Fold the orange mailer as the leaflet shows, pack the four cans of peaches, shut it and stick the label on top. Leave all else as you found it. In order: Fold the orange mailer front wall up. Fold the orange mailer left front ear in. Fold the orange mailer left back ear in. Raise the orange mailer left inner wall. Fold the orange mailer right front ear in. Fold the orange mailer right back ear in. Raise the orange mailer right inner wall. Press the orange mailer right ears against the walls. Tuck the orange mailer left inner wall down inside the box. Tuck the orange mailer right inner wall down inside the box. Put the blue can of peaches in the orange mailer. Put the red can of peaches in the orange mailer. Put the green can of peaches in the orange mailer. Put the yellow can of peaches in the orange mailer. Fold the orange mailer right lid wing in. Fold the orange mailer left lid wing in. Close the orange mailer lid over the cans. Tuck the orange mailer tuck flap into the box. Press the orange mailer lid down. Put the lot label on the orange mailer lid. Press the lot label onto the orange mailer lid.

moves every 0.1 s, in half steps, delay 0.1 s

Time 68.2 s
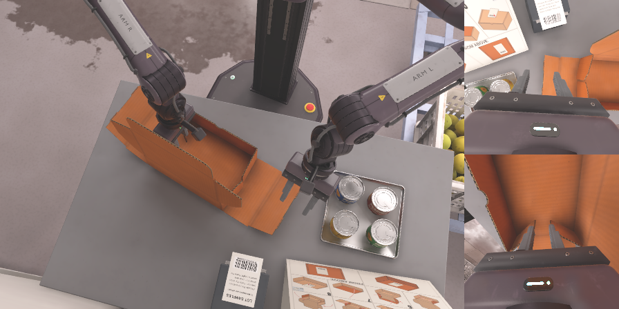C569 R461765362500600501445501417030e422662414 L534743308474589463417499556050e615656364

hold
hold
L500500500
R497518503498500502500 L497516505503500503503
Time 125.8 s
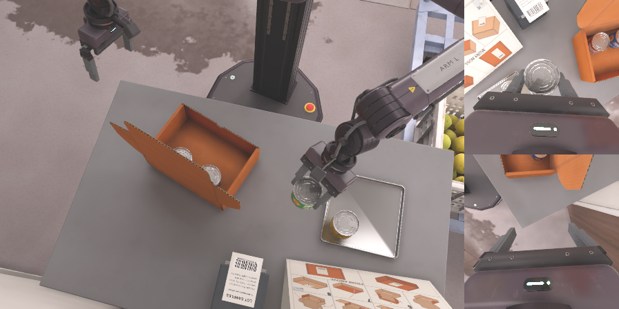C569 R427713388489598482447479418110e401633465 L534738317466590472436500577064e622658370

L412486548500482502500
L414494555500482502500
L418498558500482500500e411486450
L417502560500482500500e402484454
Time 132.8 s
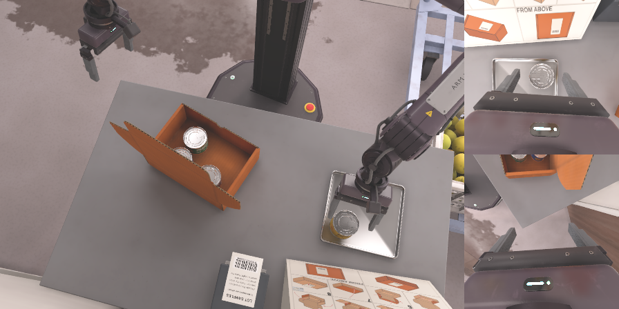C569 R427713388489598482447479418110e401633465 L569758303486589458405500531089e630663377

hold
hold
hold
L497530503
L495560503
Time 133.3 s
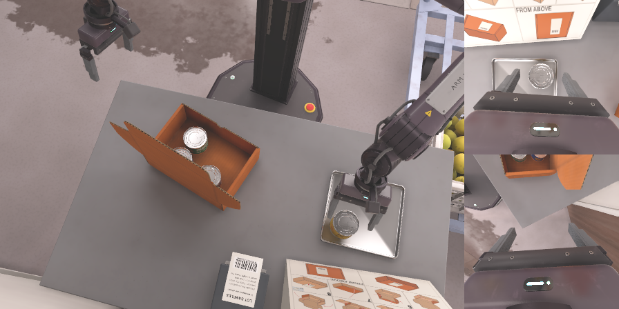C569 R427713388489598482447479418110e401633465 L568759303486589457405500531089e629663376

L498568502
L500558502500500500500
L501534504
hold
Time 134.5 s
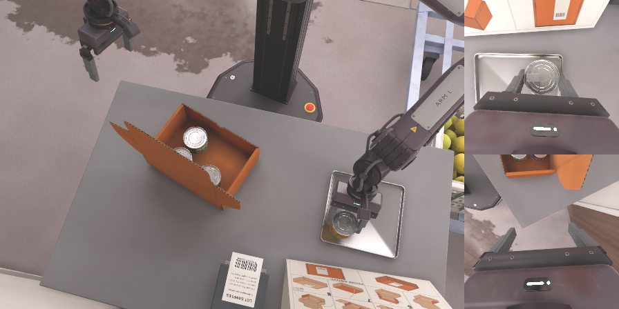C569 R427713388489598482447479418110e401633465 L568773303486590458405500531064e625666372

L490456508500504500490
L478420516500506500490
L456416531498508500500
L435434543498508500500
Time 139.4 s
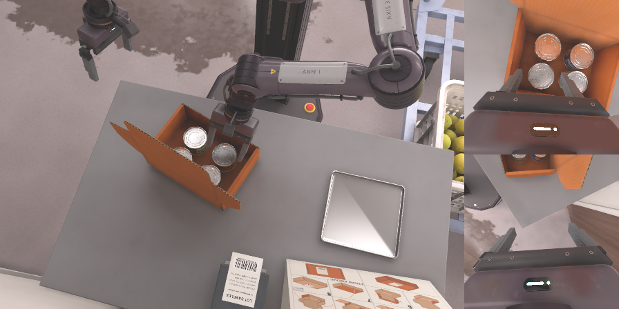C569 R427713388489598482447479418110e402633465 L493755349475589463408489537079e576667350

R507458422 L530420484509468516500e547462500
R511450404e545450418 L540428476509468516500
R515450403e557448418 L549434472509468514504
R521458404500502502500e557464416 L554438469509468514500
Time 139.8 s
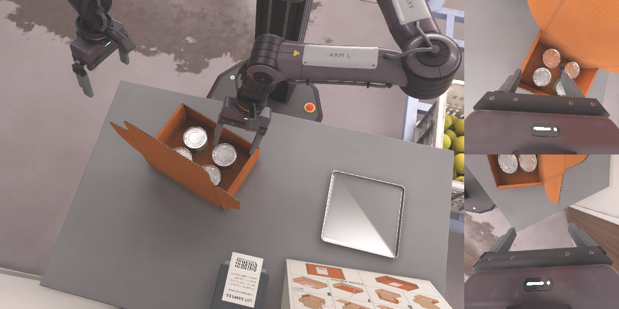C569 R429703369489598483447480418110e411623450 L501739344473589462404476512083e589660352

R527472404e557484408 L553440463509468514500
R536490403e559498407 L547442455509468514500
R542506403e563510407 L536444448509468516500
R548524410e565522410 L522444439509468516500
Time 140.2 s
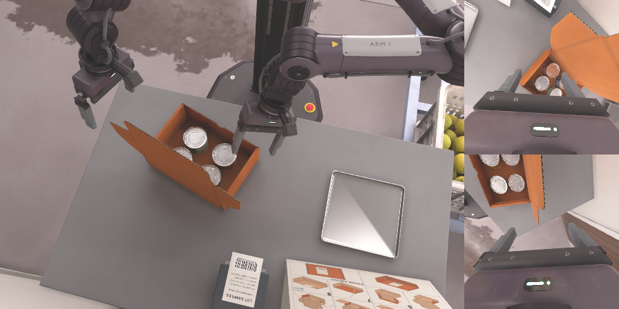C569 R436701347489598483446480418110e424621430 L511726334472588462408464486083e604657357

R553538417498500500500e564532416 L512446435509468514503
R554548424e567540420 L501454429509468514500
R549548433 L490466426509468514500
R531530462 L477486425509468516500
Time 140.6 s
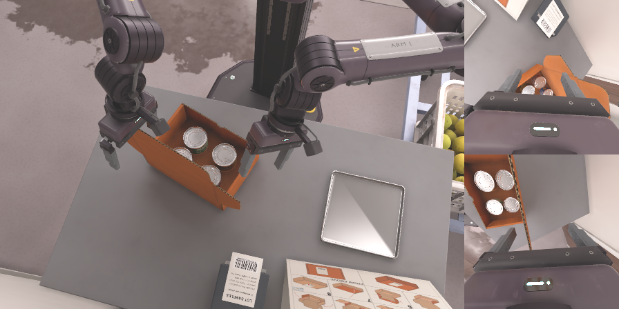C569 R449710329489598483446480418110e439629413 L512717318471587461419456462085e604655358

R508510490 L469504428507468516500
L462518432507468514500
L457526433507468514500
L460530432507468516500
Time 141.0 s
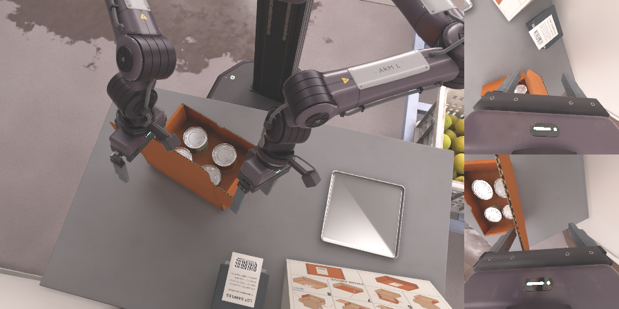C569 R450712327489598483446479418110e440630412 L505720302471587460436451440086e595657354

L463528437507472516500e444514484
L478518462504482509503
hold
L499498504
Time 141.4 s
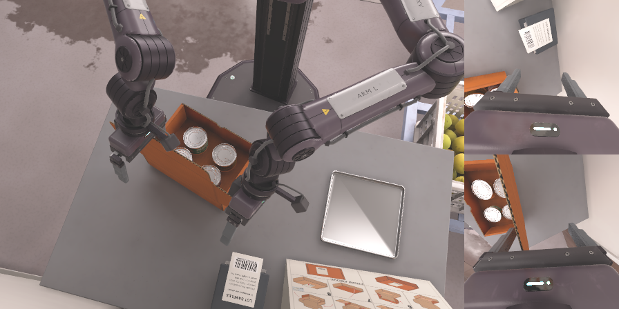C569 R450712327489598483446479418110e440630412 L500724292470586459449449430086e588659352

hold
L499498504498500500503
hold
hold
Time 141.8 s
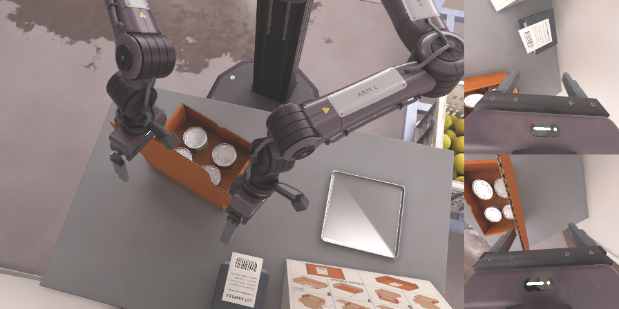C569 R450712327489598483446479418110e440630412 L500724292470586458449449431089e588659352

hold
hold
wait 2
R497498505 L499496504
R496498507
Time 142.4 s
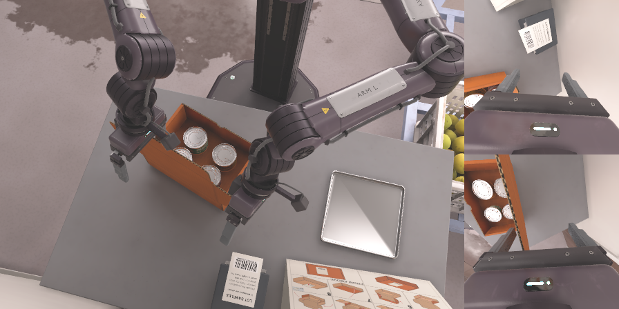C569 R450712327489598483446479418110e440630412 L500724292470586458449449431089e588659352

L497496505
R499498504
L499498504
hold
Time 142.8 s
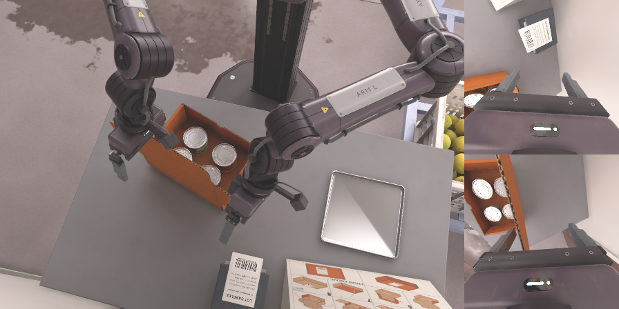C569 R449712328489598483446479418110e440629412 L499724293470586458449449431089e588659352

R501512506
R503534507
R503542507
R501530506
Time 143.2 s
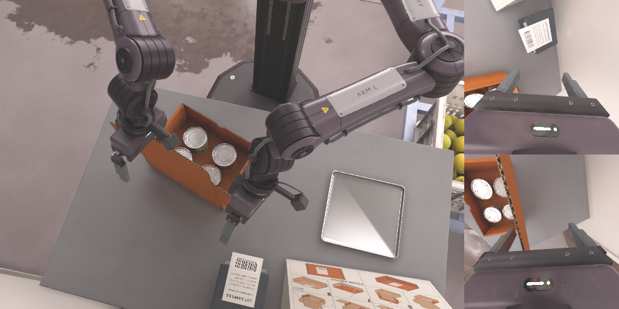C569 R450717328489598483446479418110e439632411 L500724293470586458449449431089e588659352

R504514511500500498500
R513508523503500497500
R519508533505500497500
R519510535
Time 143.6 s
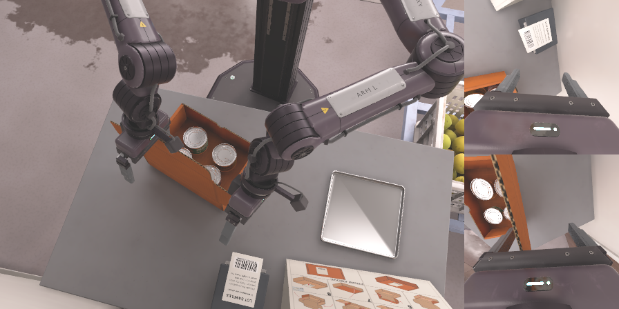C569 R452720331490598484446481418110e437633412 L500724293470586458449449431089e588659352

R519512533500500500500
R518514531493500503500
R515522526488500510500
R508532520482500515500e490500508
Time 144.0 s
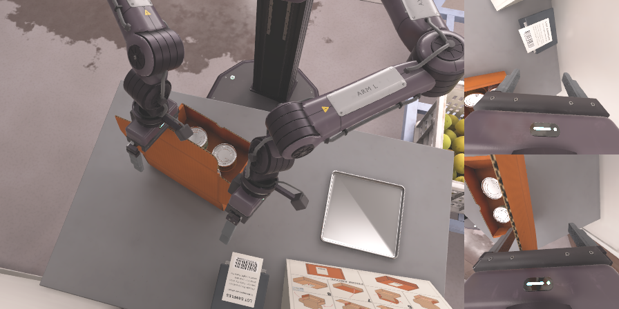C569 R456720337489598482446479418110e433631415 L500724293470586458449449431089e588659352

R503544513478500516500
R499556504476500517500
R495564497476500517500
R493558492474498517500
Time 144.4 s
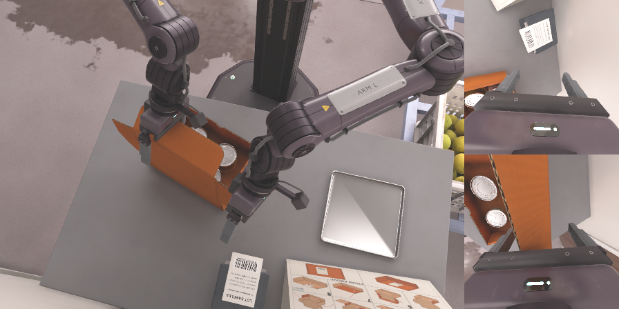C569 R457728339478592467449460423110e431634415 L500724293470586458449449431089e588659352

R490550490473500519500
R483544482474500517500
R492516492488500508500
R508468518510500494500e500478510
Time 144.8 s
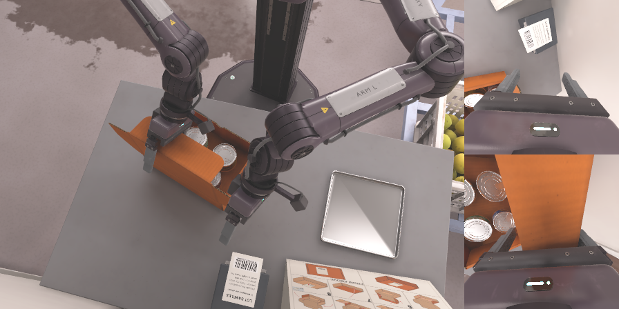C569 R455739336469582452455442432110e433638412 L500724293470586458449449431089e588659352

R515430526524500485500
R508418518529500480500
R487426522524500483500
R455440539
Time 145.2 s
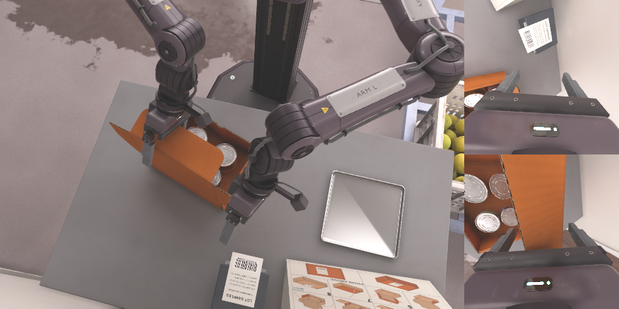C569 R457724340478592466450460424110e430630419 L500724293470586458449449431089e588659352

R433456553500498500494e449474563
R422464557493498503500e445478572
R417472551490498506487
R413484542490496506500
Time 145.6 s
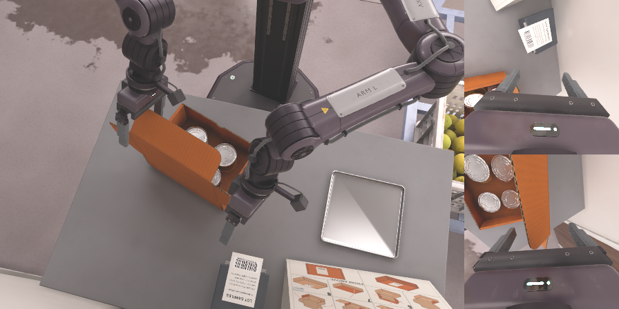C569 R442715350479591465450459423100e417625435 L499724293470586458449449431089e588659352

R410498527492496507494
R407514512492496507500e452542549
R416532492490496506497e457560527
R433550471493498505500e474560496
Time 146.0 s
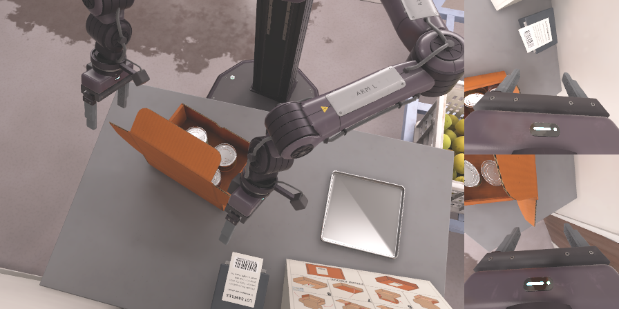C569 R422716354476588458455452425088e406634446 L499724293470586458449449431089e588659352

R456546466495500503500
R483522482
hold
hold
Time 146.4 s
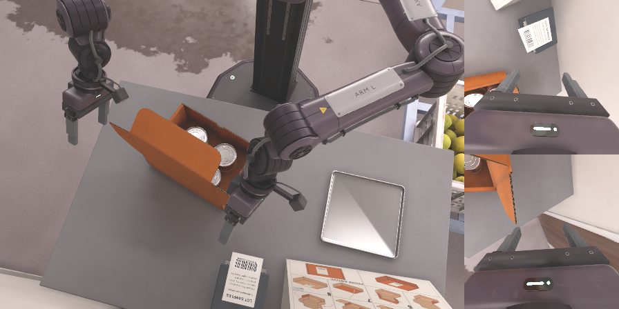C569 R414724348475586456456449426088e405638445 L499724292471586458449449431089e588659352

hold
hold
hold
R502500498
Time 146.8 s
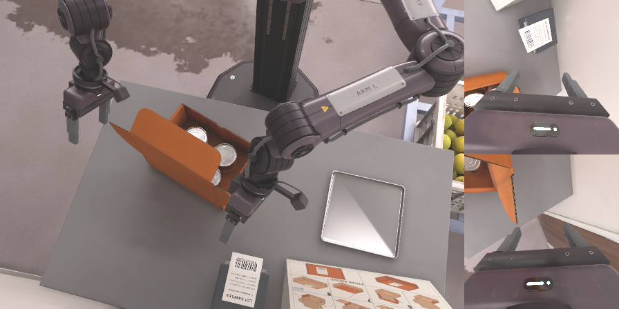C569 R414724349475586456456449426088e405638444 L499724293470586458449449431089e588659352

R504500499
hold
hold
R502498502
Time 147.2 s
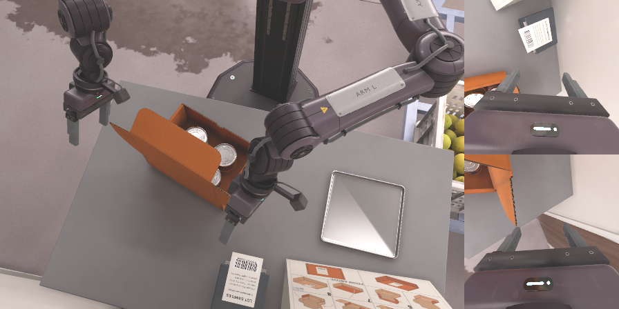C569 R414724348475586456456449426088e405639444 L499724293470586458449449431089e588659352

R502498500
R510498494 L492498508
R519498490 L484498515
R522500495 L488498518
R518500504 L496500518
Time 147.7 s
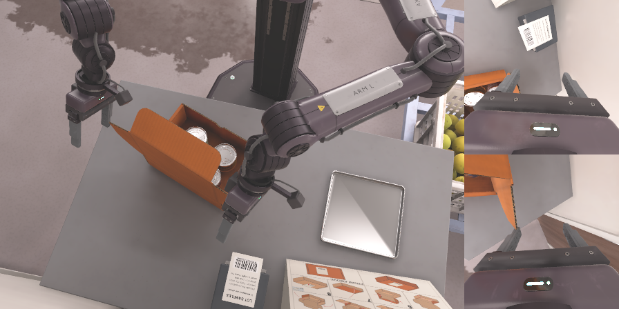C569 R417724347475586456456449426088e406638441 L497724294471586458449449431089e587659352

R518498510 L502498519
R520498513 L505500522
R520498511 L503500523
R523500509 L503500523
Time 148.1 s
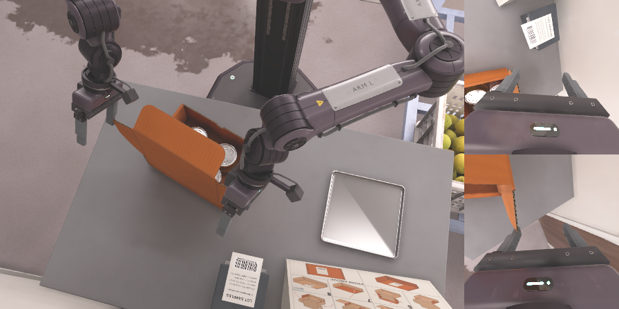C569 R419724349474586457457449425088e406638442 L498724298471586458449449431089e589659352

R523500509 L501500525
R525500509 L501500525
R530500511 L499502531
R536500512 L498502536
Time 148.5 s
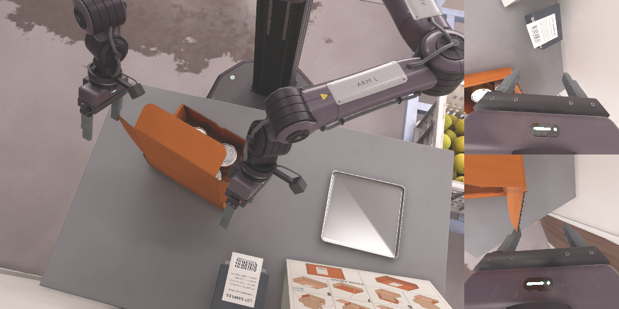C569 R422724352474586457458449425088e406638443 L500724302471586458448449431089e591660353

R539500511 L497502540
R535502510 L498502536
R523502505 L499502522502498502500
hold
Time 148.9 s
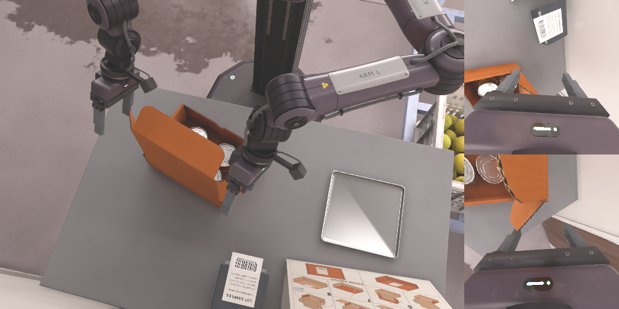C569 R429724355475586456457449425088e406638442 L500724309471586458449449431089e593660353

hold
R504500499498500500500 L499500504
R506500499 L499500506
R518500502e509494488 L496500520
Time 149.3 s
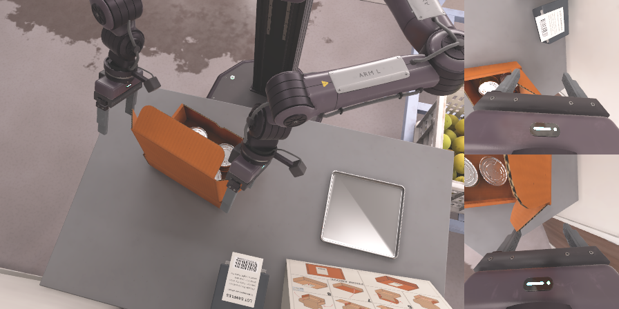C569 R430725355475586456457449425088e406638441 L500724309471586458449449431089e593660353

R534500503 L492500535
R545500500 L485500540
R544500495 L482500537502500500497
R536500494499496494500 L481502531506506501500e484494497
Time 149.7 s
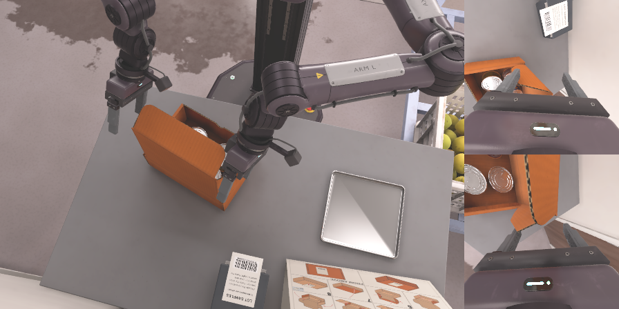C569 R437725355475586456457449425088e410636437 L497725316470586459449449430089e591660352

R526502491503490486496 L480502524512512503495
R518504494504484480500 L486504517520516502500
R513504497505480477493 L491504512526518504500
R511504498508478473500 L492504510528520504497
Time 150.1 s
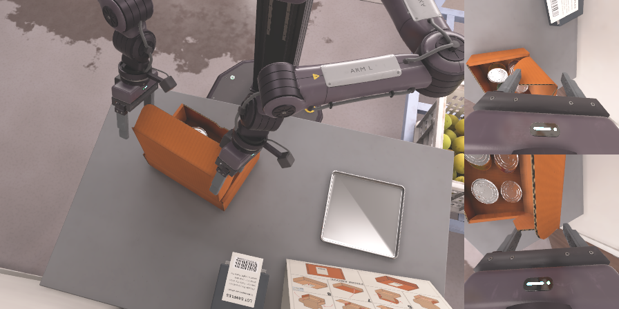C569 R442726353491590457460458419088e407639440 L494726320465590474442458430084e590660352

R511504498508478473490 L492504508526522504494
R511506498506478473500e489512514 L494504509526524504500
R511504498506478473500e492512507 L496504509528522504500
R511502498506478475500 L495504511528522504500
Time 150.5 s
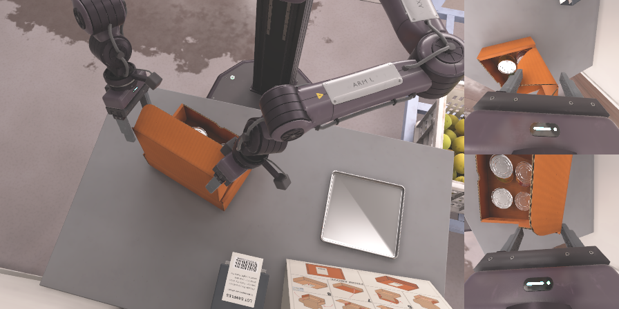C569 R444727353517592464467471410078e404642444 L492727321460592500431470434078e587661352

R512504501506478475495 L495504511526522504495
R510502500506480473500 L494502511526522504500
R508502502508480473497 L495502511528522502497e440484493
R508502500508478475500 L496502509528522502500e431474495
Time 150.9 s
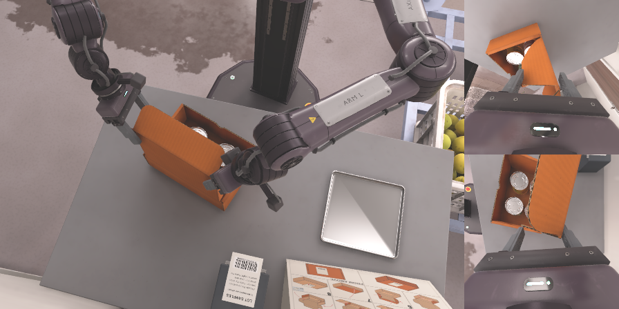C569 R446728352540588474478481404070e403646443 L491728323460588526421481442070e578660350

R510502502508478475500 L498500508524520503500e426476502
R508498502504488482500 L499498506516512503500e447488501
hold
hold
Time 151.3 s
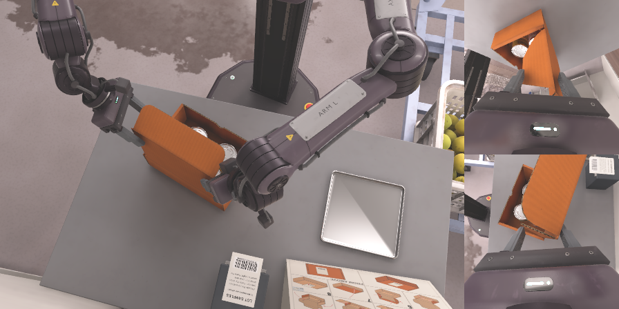C569 R446729352553583481486487402070e404648441 L490728324462583540416486448070e569656350

hold
hold
hold
L502500502
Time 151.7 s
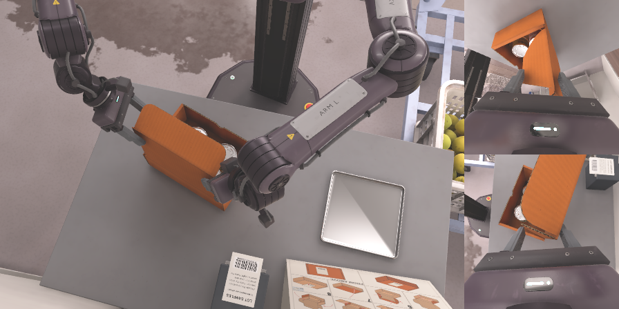C569 R447728352553583481486487402070e404648441 L490728324462583540416486448071e569656350

L503502503
R502500502
hold
hold
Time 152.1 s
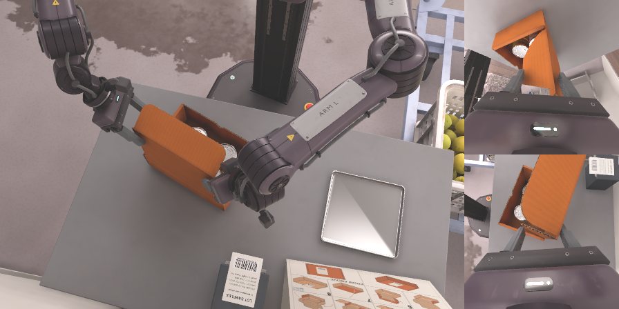C569 R447728352553583481486487402070e404648441 L490729324462583540416486448070e570656350

R508506512500498500491 L510504512500498500491
R515514524500498500489 L518512520500498500489e527500498
R518516529 L523514526e528500502
R518514529 L520512529500500500489e527504500
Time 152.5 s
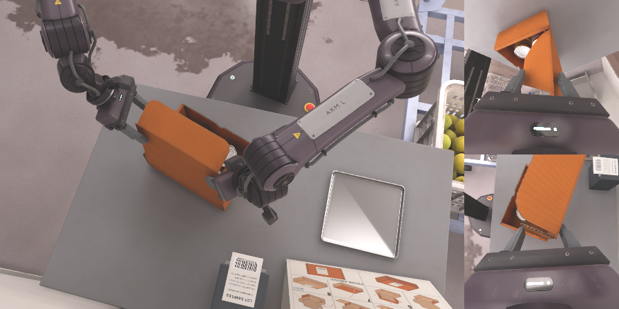C569 R449731356553583482487487402065e402649443 L493731327462583540416486447060e576656350

R517516526500500500493 L518516529e523512499
R517518526500500500495 L519520527
R515522526 L517522524
R515522526 L516520522500500500496
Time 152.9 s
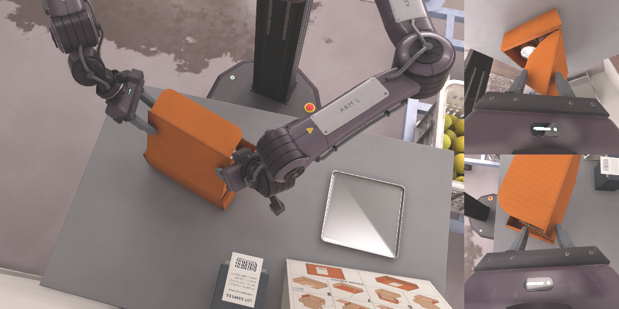C569 R452735361553583481487486402056e401651446 L497735332462583540416486447058e582659351

R513522523502500500497 L516522522
R511520525502500500497 L518522520
R509512526 L520510519
R510502529 L522502521
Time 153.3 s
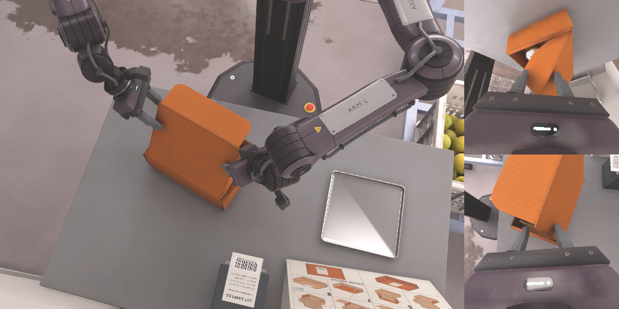C569 R454739366553583482487487402053e399653449 L501739336462583539416486447054e588662352

R510508527 L520508521
R508510520 L517518518500500500497
R497474512 L512516511
R491430504500502500500 L505508503500500498497
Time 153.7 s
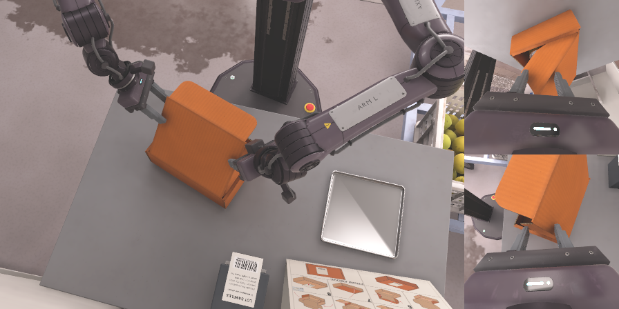C569 R455738371553583482487487402053e398653453 L503741339461583539416486447054e592663353

R494420501505508507500e504462509
R503434503511514515500e513456488 L503500503500500500497
R519454496514516519500 L503500503
R535470489514518521500
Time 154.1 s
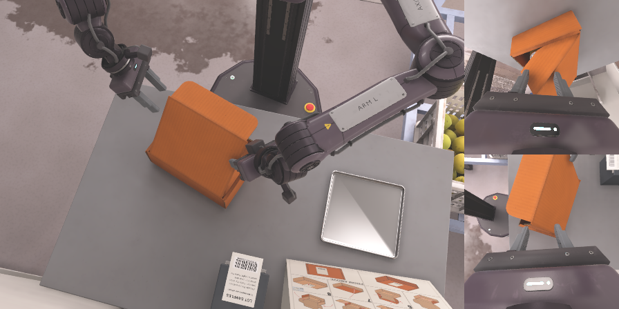C569 R455724370543589483479491403053e400644452 L503741339461583539416486447052e592664353

R544486487516520522500
R546496486516522522500
R548500486515522524500
R548500486513520523500
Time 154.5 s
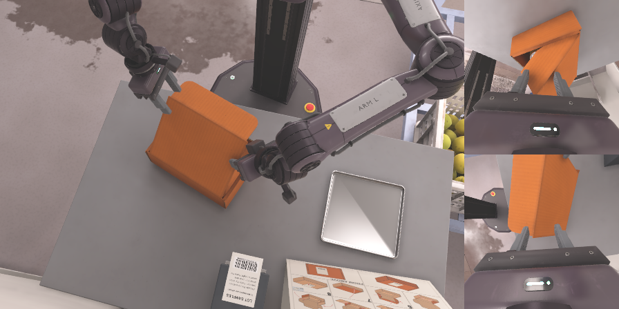C569 R465722367524596488464497407053e409638437 L503742339461583539416486447051e592663353

R546500486514520521500
R546500488516520522500e574476422
R546500488516520522500e586476425
R543500489514520519500e588478435
